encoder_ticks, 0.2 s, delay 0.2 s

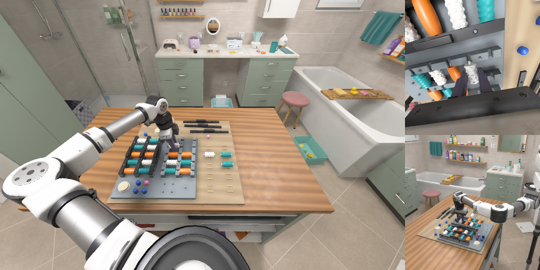R joints -59 93 92 101 79 83 59, 740 47 62, -3 -15 -99, 99 -16 -1, 24. Torso joints 645. Base. Camera 251 -13 590, 71 -11 -70, -16 -99 0
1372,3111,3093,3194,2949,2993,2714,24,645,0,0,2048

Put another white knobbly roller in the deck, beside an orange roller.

1406,3140,3135,3220,3016,2993,2655,0,645,0,0,2048
